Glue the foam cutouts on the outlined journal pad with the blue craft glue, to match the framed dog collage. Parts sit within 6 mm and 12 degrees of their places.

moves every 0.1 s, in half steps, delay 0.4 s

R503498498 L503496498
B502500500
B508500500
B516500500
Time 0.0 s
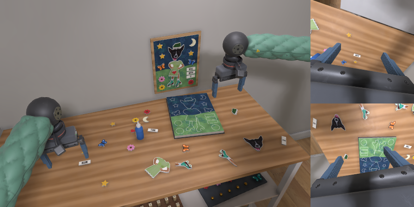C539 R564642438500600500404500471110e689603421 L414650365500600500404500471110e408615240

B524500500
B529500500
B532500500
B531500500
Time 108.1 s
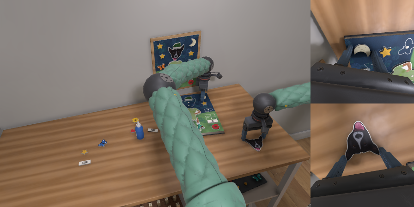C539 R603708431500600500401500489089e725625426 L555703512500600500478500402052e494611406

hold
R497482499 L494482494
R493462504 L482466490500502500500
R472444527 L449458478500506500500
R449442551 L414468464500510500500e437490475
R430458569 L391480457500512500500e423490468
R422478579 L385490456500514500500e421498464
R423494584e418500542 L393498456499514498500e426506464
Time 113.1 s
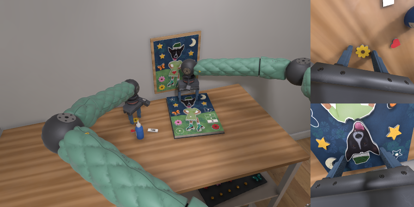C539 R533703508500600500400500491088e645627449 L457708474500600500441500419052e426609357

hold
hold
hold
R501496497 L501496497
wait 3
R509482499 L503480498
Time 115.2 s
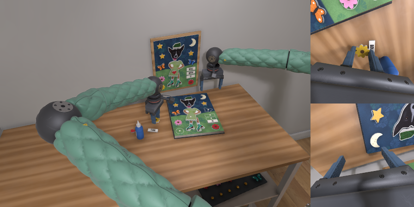C539 R570693518500600500400500491098e675622446 L488697458500600500457500410036e428596355

R556494514 L548510475500492500500
R533494508 L524510485
L507506493
hold
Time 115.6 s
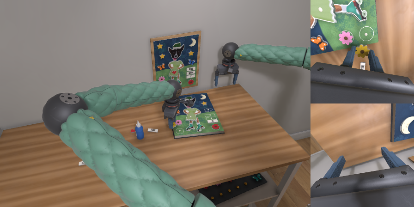C539 R592691525500600500400500491098e689621443 L509696449500600500466500406036e433593359

R498496497
hold
hold
hold
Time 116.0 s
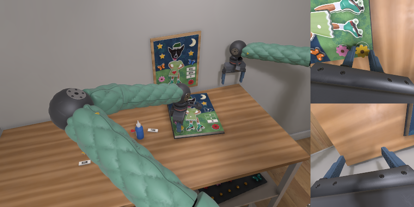C539 R601690528500600500400500491098e694621441 L516699446500600500470500405036e435592362

R498496497 L498498497
R496496498 L496498498
R496496498
hold
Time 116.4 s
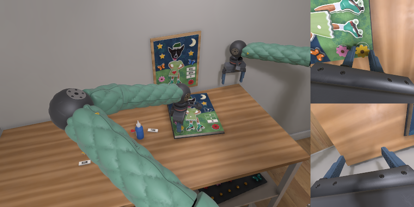C539 R601690528500600500400500491098e694621441 L516699446500600500470500405036e435592362

hold
L499506498
L499516498
L499518498
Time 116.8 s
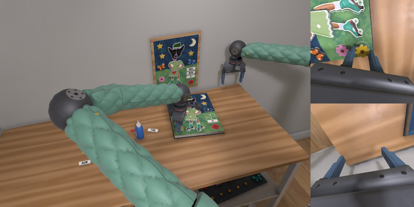C539 R600690528500600500400500491098e694621441 L515699446500600500470500405036e435592362

L499514498
L501508497
L501504497
hold
hold
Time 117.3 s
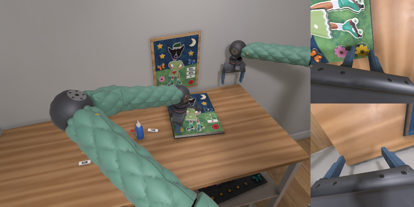C539 R600690528500600500400500491098e694621441 L515702446500600500470500405036e435594362

hold
L499498498499500498511
hold
hold
hold
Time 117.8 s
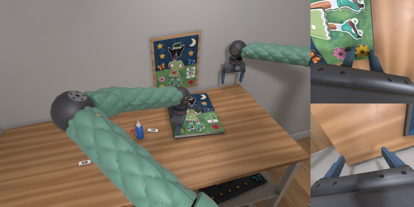C539 R600690528500600500400500491098e694621441 L515703446500600500470500405036e435595363

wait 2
L496482493
L484468486501500502500
L457462465e475488464
L429468443501502502500e456490438
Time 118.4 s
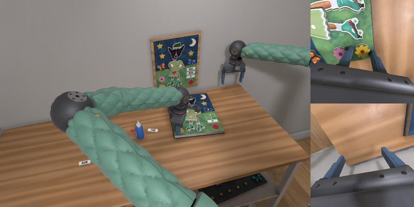C539 R600690528500600500400500491098e694621441 L515703446500600499470500405047e435595363

L410478427502502503500e438506416
L406492422e427544409
L408498425501502502500e430552407
L407500426499502503500
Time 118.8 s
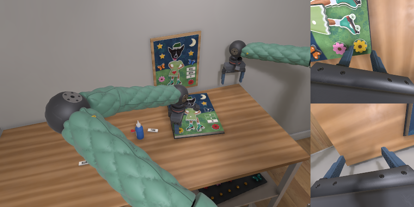C539 R600690528500600500400500491098e694621441 L512699443500600500470500405047e432592358

L406498429500502504500e448542405
L407498433500502504500e449558402
L401498444500502504500e458548406
L390498460500502504500e469534416
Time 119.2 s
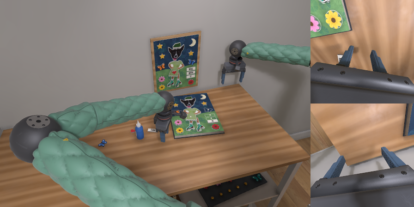C539 R600690527500600500400500491098e694621441 L494696428498600501468501405047e417597337

L391498483500502504500e480520437
L387496500500502504500e486520455
L390496512e491514470
L386496517500502504500e495510480
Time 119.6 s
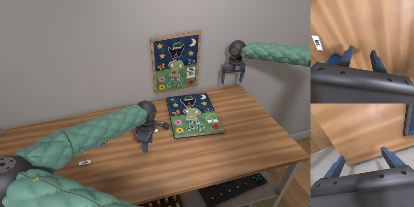C539 R600690527500600500400500491098e694621442 L473696415496600502467501406047e406606313

L384496518e496508486
L387496519502502503500e496522493
L385496520503502505500e495530496
L388498518501502506500
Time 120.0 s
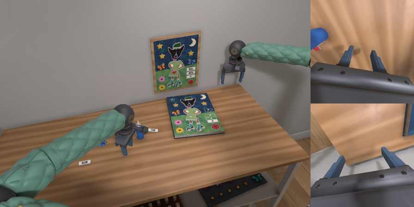C539 R600690527500600500400500491098e693621442 L451697413494600503465500406047e403610300

L384498518501502506500
L391500518
L406508516502502503500
L426516513e504502528
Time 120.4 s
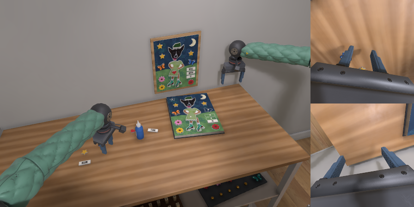C539 R600690527500600500400500491098e693621442 L427697417492600504464501407047e401614294

L455520507500502504500
L479516504
L497510499
hold
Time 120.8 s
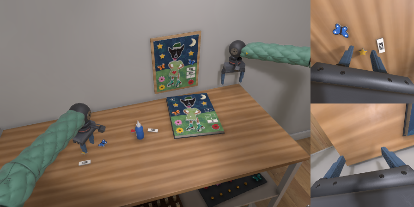C539 R600690527500600500400500491098e694622442 L404698421490599504463500407047e401617294

hold
hold
L502496499
hold
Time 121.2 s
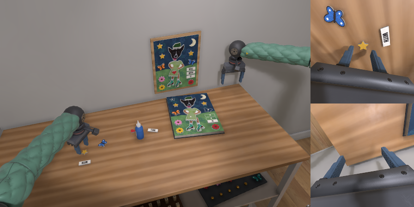C539 R600690528500600500400500491098e694622442 L397702422488599504462500407047e401617295

L504496500
hold
L504494500
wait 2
L503514498500502500497
L506528499500506500500
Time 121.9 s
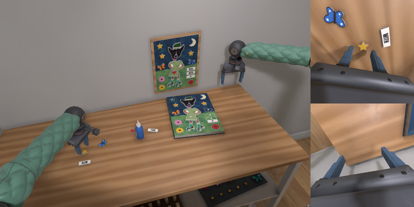C539 R600690527500600500400500491098e694622442 L398702422488599505462500407047e401617295

L503526498
L503510498
hold
hold
L502494499
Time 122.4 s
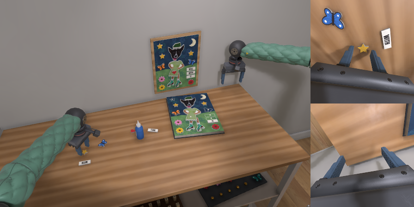C539 R600690527500600500400500491098e694622442 L398705422488599505460500408043e401618296

hold
hold
L502498499
hold
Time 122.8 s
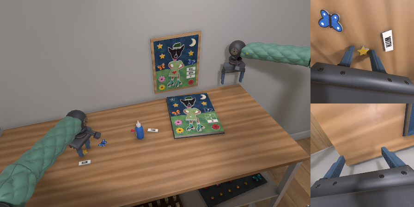C539 R600690527500600500400500491098e694622442 L398707422488599505460500409044e401619296

L502500499
hold
L503500498
hold
L502496499
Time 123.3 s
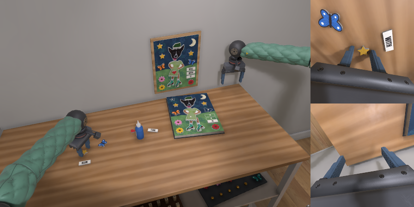C539 R600690527500600500400500491098e694622442 L398707422488599505460500409044e401619296

hold
hold
L503496498
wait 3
L502494499
hold
hold
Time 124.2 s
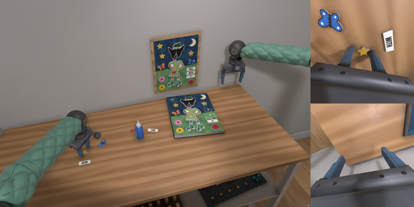C539 R600690527500600500400500491098e694622442 L398708422488599505460500408044e401619296

hold
L503496498503500501480
hold
L501496497500500500500
hold
L502496499
hold
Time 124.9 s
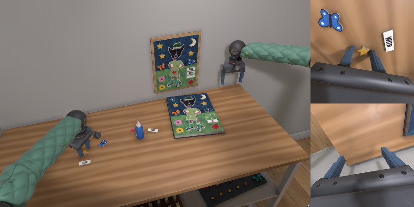C539 R600690527500600500400500491098e694622442 L398707422488599505460500409044e401619296

hold
hold
L504478500500502500500
L510460505500504500500
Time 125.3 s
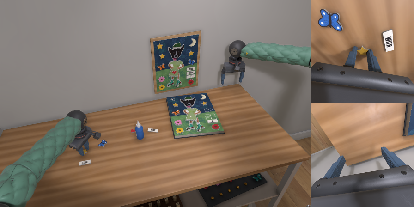C539 R600690527500600500400500491098e694622442 L398707422488599505460500409028e401619296

L534444524500508500500
L561442545500514500500
L584458563500518500500e518476581
L592480568500516500500e522476592
L597492572500516500500e527484603
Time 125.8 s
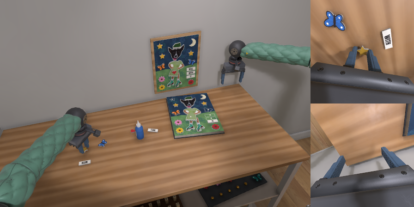C539 R600690527500600500400500491098e694622442 L399703423489599506458500409028e401619296

L596496570500518500500e529488600
L599498572500518500500e534490604
L599496572500518500500e538496606
L597494572500518500500e541498604
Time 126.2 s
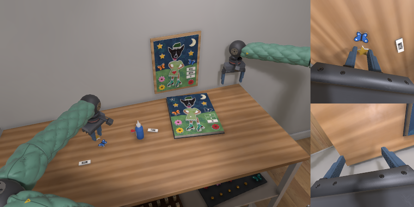C539 R600690528500600500400500491098e694622442 L415696436489599507448500415028e403614307

L595494573502518499500e545498602
L596496570502518499500e548498600
L599496572500518500500e555506607
L597496572500518500500e558508605
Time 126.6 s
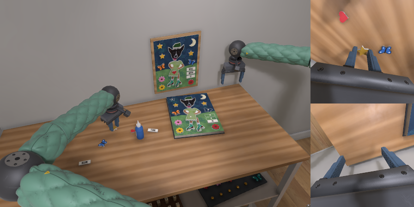C539 R600690527500600500400500491098e694621442 L435696451490599507437500422028e409611325

L598496573500518500500e562506600
L597496572502516499500e565508596
L594496571503516501500e567512592
L594496571503518501500e572520597
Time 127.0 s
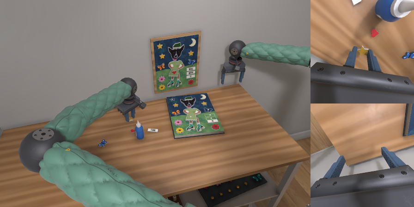C539 R600690528500600500400500491098e694621442 L454696467491599509428500431028e417609342

L597494572500518500500e578522595
L596496570500518500500e583518592
L597496572503518501500e587522590
L595494573503518501500e589528586
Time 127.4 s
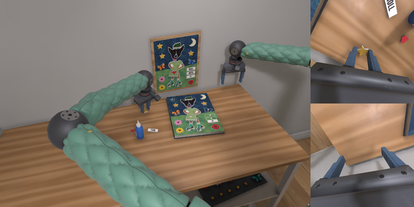C539 R600690528500600500400500491098e694622441 L474696482493599510420500440028e429609360

L593498569503516501500e592532584
L579502559500514500500e589528572
L567502550502512499500
L544506534502510499500
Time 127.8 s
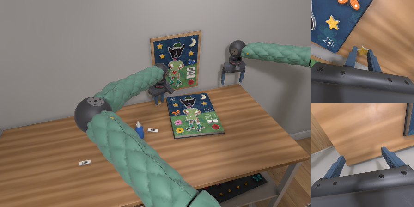C539 R600690528500600500400500491098e694621441 L493696497494599511413500450028e443610376

L522508517503506501500
L507506503
hold
hold
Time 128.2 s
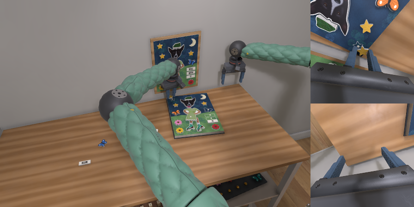C539 R600691528500600500400500491098e694622441 L509697510495599512409500459028e458613389

L499496498
hold
hold
L498498497
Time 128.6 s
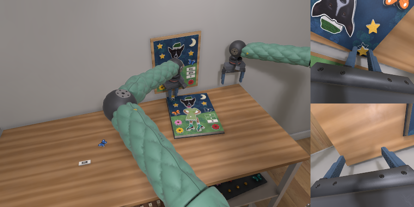C539 R600690528500600500400500491098e694621441 L511698511495599513408500461028e461615391

L495496496
hold
L498496497
hold
hold
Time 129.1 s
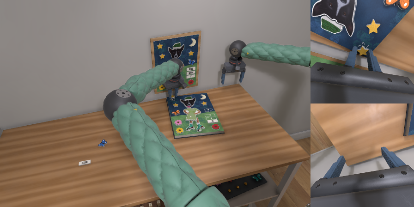C539 R600690528500600500400500491098e694622441 L511698511495599512408500461028e461615391

L499506498
L498516497
L500520496
L499514498
L499508498
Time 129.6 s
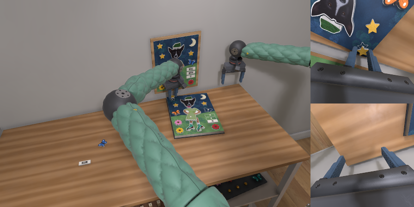C539 R600690528500600500400500491098e694622441 L511698511495599512408500461028e461615391

hold
L500500496
hold
hold
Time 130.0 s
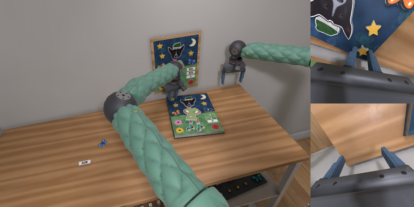C539 R600690528500600500400500491098e694622441 L511702511495599512408500461028e461617391

L499496498
hold
hold
hold
L500496496
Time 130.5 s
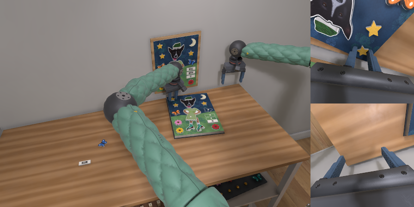C539 R600690528500600500400500491098e694621441 L511703511495599512408500461028e461618391

hold
hold
hold
L498496497500500500511
hold
L499498498
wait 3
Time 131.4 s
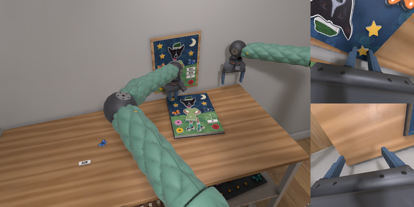C539 R600690528500600500400500491098e694621441 L511703511495599513408500461028e461618391

L493480493500500500505
L483466485498502501500
L455460462497510499500
L429468438496520500500e444496459
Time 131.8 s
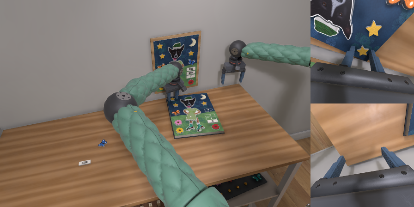C539 R600690528500600500400500491098e694621441 L511703511495599512408500461039e461618391

L408480425496524500500e431496446
L408490421496524500500e432502444
L406498422496524500500e432512441
L408496425496524500500e439514444
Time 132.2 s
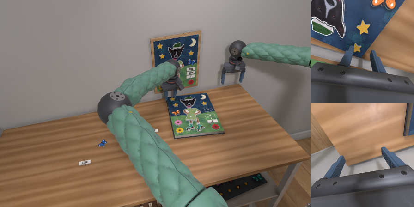C539 R600690528500600500400500491098e694621441 L505698506495599511406499465044e456616388

L407498423496524500500e440512438
L405498420496524500500e441514435
L407498419496524500500e446514437
L405498420496524500500e450514435
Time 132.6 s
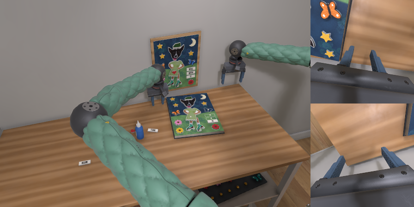C539 R600690528500600500400500491098e694621441 L486696491496599509402498482044e440613373

L406498422496524500500e454514434
L406496422496524500500e457516435
L409496422496524500500e460512433
L408496421494524499500e463514433
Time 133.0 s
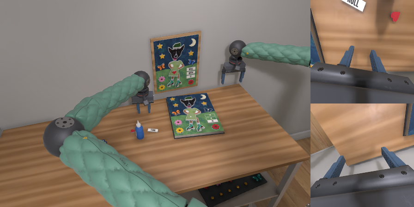C539 R600690527500600500400500491098e694621441 L467696475497600507400497499044e425613357

L408498421494524499500e467518436
L410498424496524500500e470514434
L410498424496522500500
L410498424496522500500
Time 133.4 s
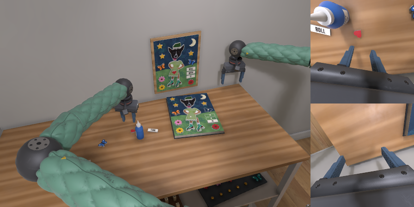C539 R600690527500600500400500491098e694622441 L448696459498600505401498517044e415614339

L424508434497520499500
L441520447497518499500e489518467
L465524467497512499500e496512490
L483520485498508501500e502508511
